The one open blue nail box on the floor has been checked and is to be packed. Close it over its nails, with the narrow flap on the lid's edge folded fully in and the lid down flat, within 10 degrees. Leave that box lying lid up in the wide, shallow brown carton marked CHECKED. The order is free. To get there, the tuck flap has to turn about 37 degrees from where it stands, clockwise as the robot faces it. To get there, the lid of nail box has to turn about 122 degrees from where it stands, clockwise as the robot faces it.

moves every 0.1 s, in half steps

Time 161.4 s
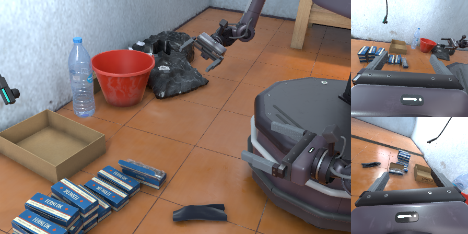C531 R521626562441514420423460550110e589543602 L549613420425507566565486575110e658552368

R500498500 L500500500500500500495
R495500490504500496500 L498500504498500498500
R489506479511502487495 L494500508496498496489
R484510467519504481500 L491500512494496492500
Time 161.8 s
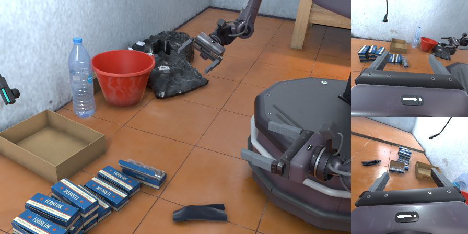C531 R519627558442522422421463548110e585539603 L548613421425510565564486576099e658551368

R482510457523506475492 L489502517491494490488
R482510453523508473500 L487502519489494489500
R479510451521508473489 L487502519489496489493
R479510451521510471500 L487500519489496491500
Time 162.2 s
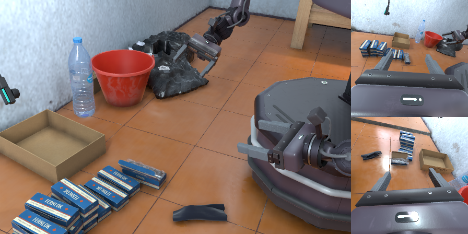C531 R515630549444544430417470548099e571525604 L545614425424520562560486579084e658551368

R477506451521512471497 L485500519489494491492
R475502449519514473500 L485500519491494488500
R475500449517516473497 L487500521491494488492
R477500449517520473500 L487500521489494491500
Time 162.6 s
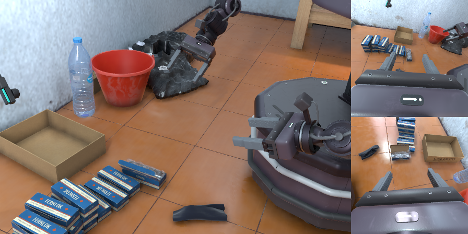C531 R509631536449567445418482554093e562517602 L542614430423532556555488583068e657552368

R475496449515522475496 L485500521489494491491
R475494449513524475500 L483500521491494490500
R477492451513524475497 L483500523491494490491
R477490451511526477500 L483500525489494491500
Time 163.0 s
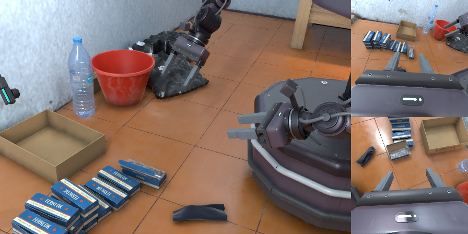C531 R504630526454579460426490566086e567525603 L538614434424541550551490586050e654556370

R479490449509528480497 L483500525489494489490
R479488451507530480500 L481500525491492488500
R480486453505530480500 L481500525491492490489
R480486453505530484500 L481498525491492490500
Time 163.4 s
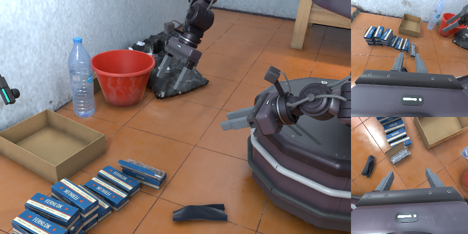C531 R498627514459588475444497583083e569548596 L533615440425551541544493589029e650562373

R482484453505532486500 L481500529491492490488
R482484455503534486500 L478498531491492490500
R482482455503534488497 L478498531491492490490
R482482457503534490500 L478498531494490492500
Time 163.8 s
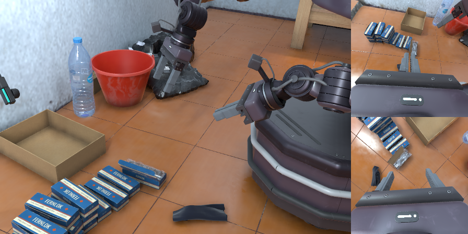C531 R494624503463592488467499594083e561565579 L528615447427559533538495592004e644569379

R482480459501534490500e447532413 L476500533494490492495
R484480463502532492500e436502433 L478500531494492494500
R488482465502528496500e418460462 L481498525496492496500
R490484470500526496500e407426483 L485498523496492496500
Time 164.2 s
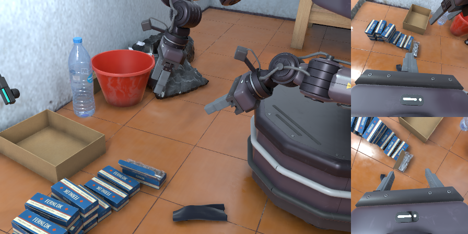C531 R490620495466594497489499599080e547565564 L523615454427564526531497595000e637576386

R487484475500528494500e407410481 L481496527496492496500
R487482473500532496500e414408464 L479496529496492496500
R486478469500534496500e425412450 L478498531498490496500
R484476467500536496500e439420441 L476496533498490498500
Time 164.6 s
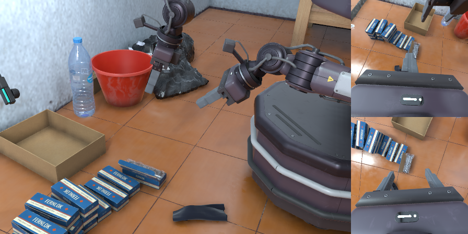C531 R487616488469595504514500599080e528545557 L518614460428567519525499597000e630580393

R484476465500536498500e451426434 L476496535498490498500
R486476467500536500500e460430432 L476496533498490500500
R486476469500534500500e471440437 L478496531500490500500e447498513
R489478473500530500500e481454445 L481496527500492500500e448492507
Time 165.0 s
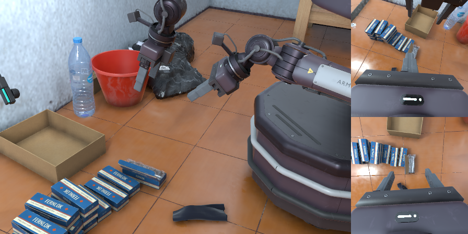C531 R484612482471595512537500593080e519530543 L514614467427567514518500598000e620582398

R493486482500520500500e490470460 L487496519500494502500
R498494492500508500500 L494498508
hold
hold
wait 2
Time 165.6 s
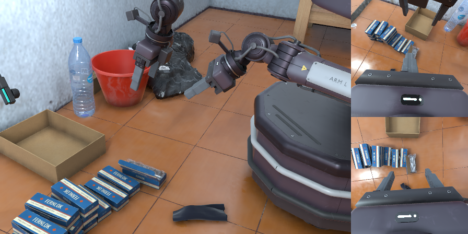C531 R483610480473595514545500589080e518526538 L512614469426567512516500599000e615581399

hold
R502496500 L502498500
hold
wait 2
R502502500 L502502500
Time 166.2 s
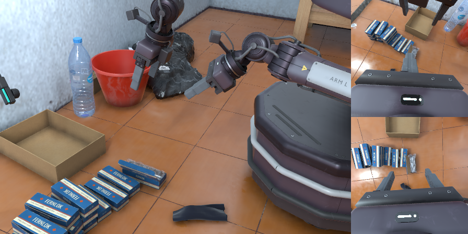C531 R483610480473595514545500589080e518526538 L512614469426567512516500599000e615581399

R502512500e500514498 L502510500e500514502
R502526500e500528498 L500524500e500530502
R500538500e500540498 L500538500e498540502
R500546500e500546498 L500548500e500542502
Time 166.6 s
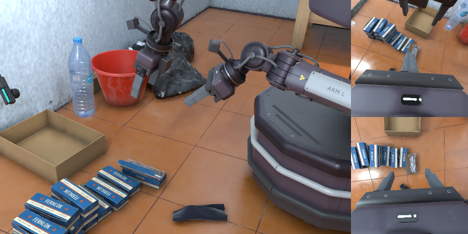C531 R483617480473595514545500589080e518531538 L512621469426567512516500599000e615586399

R502548500e500546498 L502550500e500542502
R502542500e500544498 L502544502e500542502
R500538500e500542500 L500538500e500542502
R500540500e500542500 L500540500e500542502
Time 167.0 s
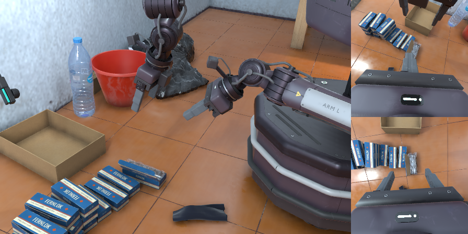C531 R483627480472595514545500589080e518541538 L512631469426567512516500599000e615596399

R500540500e500542498 L502540500e500542502
R502538500e500542498 L502538500e500542502
R502538500e500542500 L502538500e500542502
R500538500e500542500 L500538500e500542502
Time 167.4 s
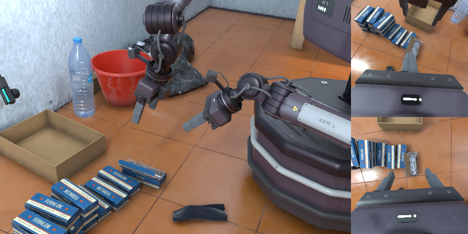C531 R483637480472595514545500589080e518550538 L512640469426567512516500599000e615605399

R500538500e500542498 L500538500e500542502
R502532500e500538500 L500532500e500542502
R502520500e500530500 L502520500e500534502
Le500518502
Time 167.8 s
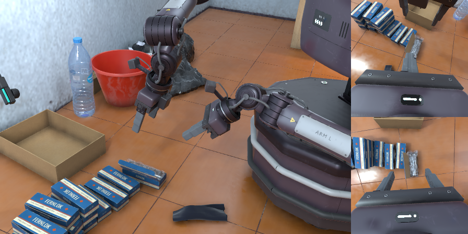C531 R483643480473595514545500589080e518558538 L512646469426567512516500599000e615614399

L500500500
hold
hold
hold
Le496496496
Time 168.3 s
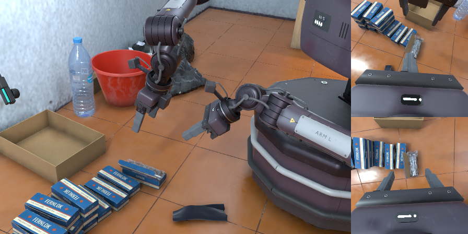C531 R483643480473595514545500589080e518559538 L512646469426567512516500599000e615614399

Le477482477
Le458468462
Le452462458
Le452460462
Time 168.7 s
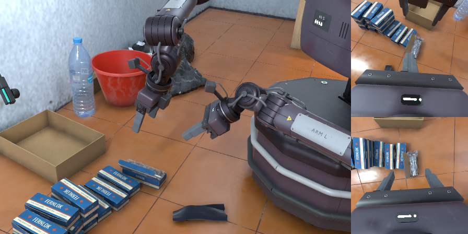C531 R483643480473595514545500589080e518559538 L512646469426566512515500599000e607608392

Le452458468
Le453456474
Le455454478
Le453452482
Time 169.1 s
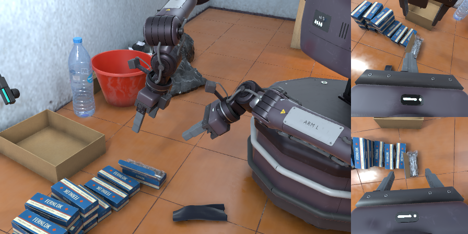C531 R483643480473595514545500589080e518559538 L512646469426566512516500599000e597597385

Le453450486
Le454448492
L502498502e454446496
Le454446500
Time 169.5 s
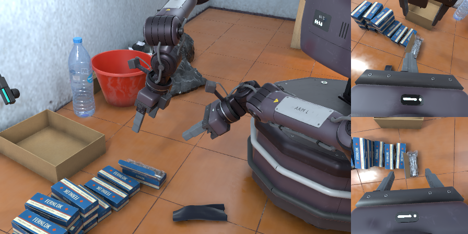C531 R483643480472595514545500589080e518558538 L512646469426566512516500599000e586585383

Le454446506
L500500500e470464506
Le490488505
hold
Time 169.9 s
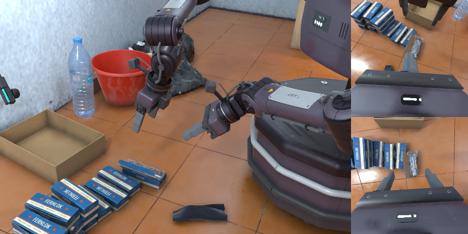C531 R483643480473595514545500589080e518559538 L512646469426567512516500599000e579577384

hold
hold
R500504500 L500504500
R500516500e500518498 L500516500e500518500
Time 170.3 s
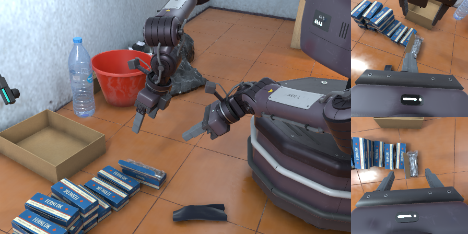C531 R483644480472595514545500589080e518559538 L512647469426567512516500599000e579577384

R502530500e500534498 L500530500e500536500
R502542500e500544498 L502544500e500544500
R500550500e500548498 L500550500500500500500e498544502
R500548500e500548498 L500548500e500544502
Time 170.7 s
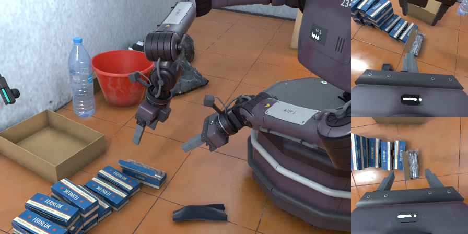C531 R483654480473595514545500589080e518568538 L512658469427567512516500599000e579586384

R500542500e500544498 L500540500e500542500
R500538500e500542500 L500538500e500542500
R500540500e500544500 L500540500e500544500
R500534500e500542500 L500536500e502544498
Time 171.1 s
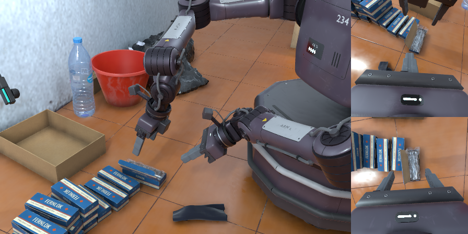C531 R483664480473595514545500589080e518577538 L512667469427567512516500599000e579595384

R502524500e500534500 L500524500e504540496
L502510500
R500500500
hold
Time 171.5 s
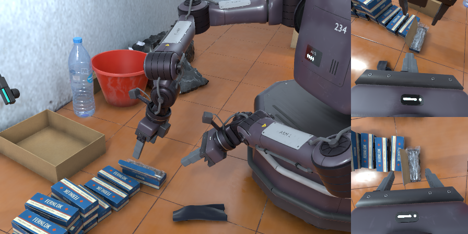C531 R483665480472595514545500589080e518581538 L512669469426567512516500599000e579600384

hold
hold
R490510497500502492496e499498486
R480520493499502482500e496490466
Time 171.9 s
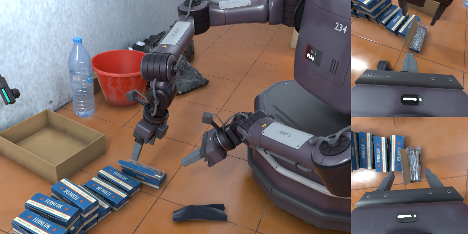C531 R482667480475596514546499589080e518581537 L512669469426567512516500599000e579600384

R474524491501502476496e497490450
R474528491501502474496e501498438
R480534493501502474500e506502430
R490538499501502474496e512510429
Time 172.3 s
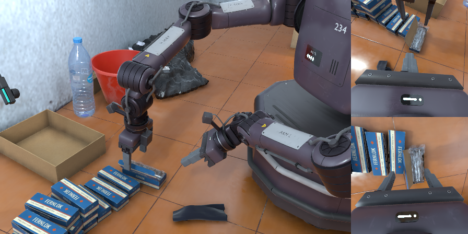C531 R476675478497599515545487588076e518580524 L512669469427567512516500599000e579600384

R498534502499502478500e513514439
R504528508499502484496e510512453
R511516521e498500500
R518508533500500498496e490488537
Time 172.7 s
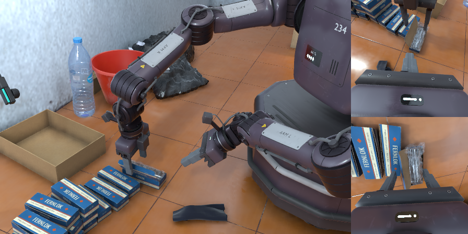C531 R477680480507599515545483588068e519581517 L512669469427567512516500599000e579600384

R520504541500500500500e489486553
R522506543500500500496e491486551 L498500500
R522508541e494490546 L488502507
R520510533 L477506515
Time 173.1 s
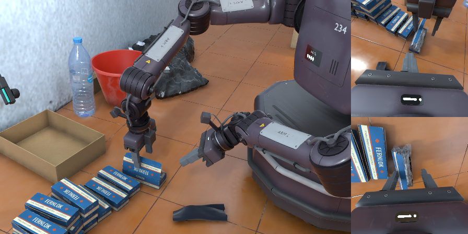C531 R483682490508599515545483588060e517577528 L510670470426567512516500599000e579600385

R513512525 L467510524
R509512516 L461512530
R498512494 L457514530
R489512475500500500497 L457514528
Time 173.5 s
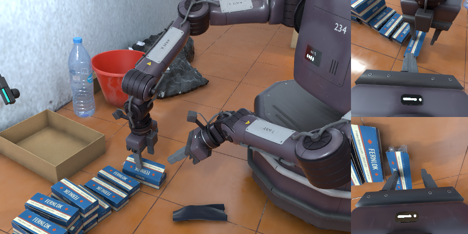C531 R483685491508599515545483588060e517579531 L501673477427567512516500599000e575603392

R484512469 L459518526
R485514473 L461522524
R491516482 L469524518
R498514492 L479520513500500500500
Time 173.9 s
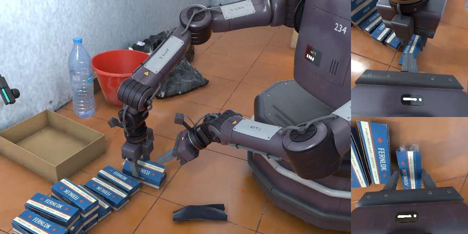C531 R480689486508599515545483588057e519582522 L493678481427567511515500599000e571605401

R500506498500500502500 L488510507
R500502500
hold
R500498498500500500496
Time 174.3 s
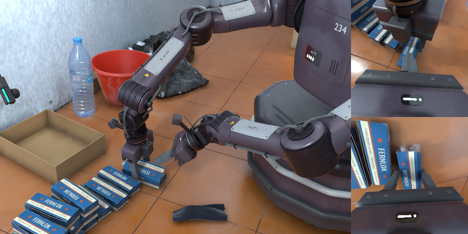C531 R480690486508599515545483588057e519583521 L492679482427567512516500599000e571606403

hold
R500498500500500500496
hold
R500500500500500502496
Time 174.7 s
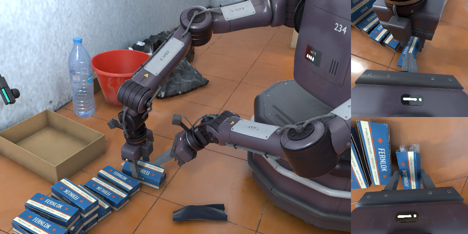C531 R480689486508598515545483588054e519583521 L492679482427567511515500599000e571606403

hold
R502498500500500500496
hold
R500498498500500500496
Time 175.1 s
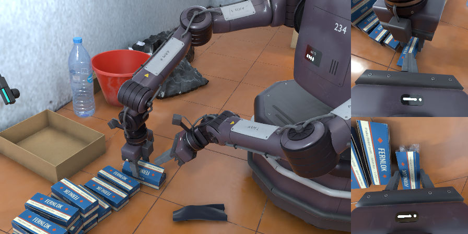C531 R480690486508599515545483588051e519583521 L492679482427567511515500599000e571606403

hold
R500498502500500500496
hold
R502498502
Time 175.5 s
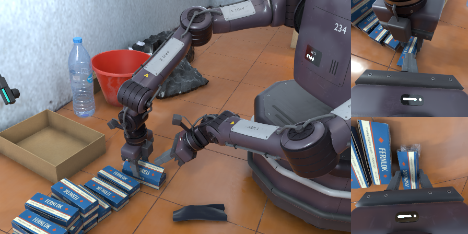C531 R480690485508599515544483588046e519583521 L492679482427567511515500599000e571606403

hold
hold
L500512500
L500528500
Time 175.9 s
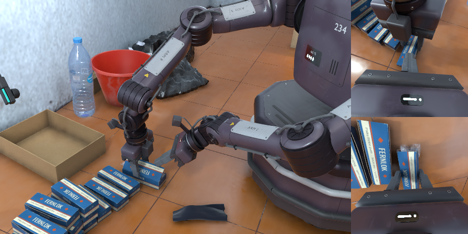C531 R480690486508599515545483588046e519583521 L492681482426567512515500599000e571606403

L500540500
L504548500
L502534494
R500498500500502500506
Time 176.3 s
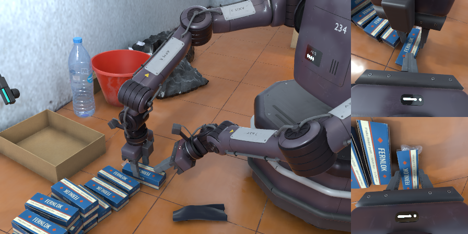C531 R480690486507599515545484588047e519583521 L492687482426566512515500599000e571608406

hold
hold
hold
hold
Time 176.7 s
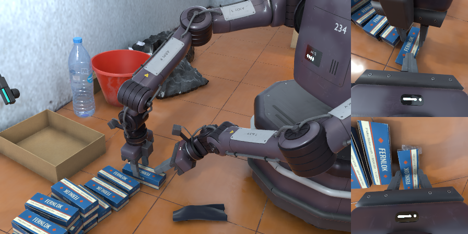C531 R480690485507599515545483588044e519583521 L492688482426567511515500599000e571608406

hold
R500498500 L500498500500500500500
hold
hold
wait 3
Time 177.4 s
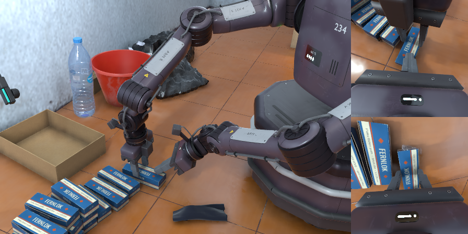C531 R480690485508599515545483588043e519583521 L492688482426567511515500599000e571608406

R502498500500500500519
hold
hold
hold
hold
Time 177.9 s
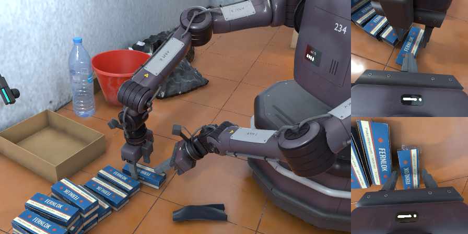C531 R480690485508599515545483588062e519583521 L492688482426567511515500599000e571608406

hold
L506490498
L516468491
L527448483
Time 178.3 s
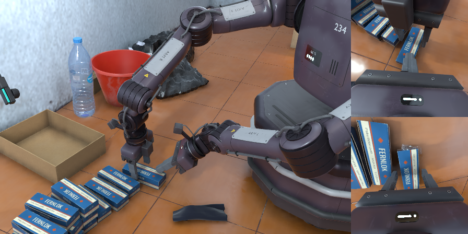C531 R480690485508599515545483588062e519583521 L494685481426567511515500599000e571607404

L543440470
R502500500500500506500 L552442457
R506502500503498518500 L556446451
R508504498503498528500 L559450449
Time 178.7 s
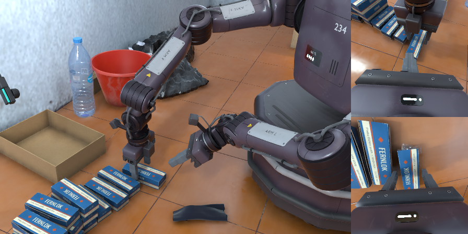C531 R480690485504599515546485588062e518583524 L503674474426567512515500599000e576602389

R510504495504498532500 L559454447
R510504495504498534500 L559456447
R510504495504498534500 L557458449
R510504495506498532500 L548468457
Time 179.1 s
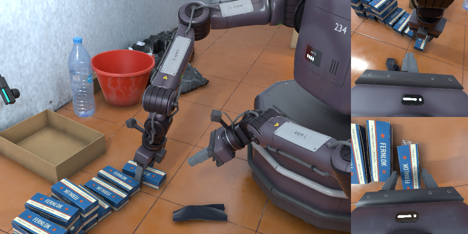C531 R483691484477595518547495588062e518582528 L518662461426566512515500599000e586596375

R510504497506498532500 L525484479
R510502497503498528500
R506500498501498514500
hold
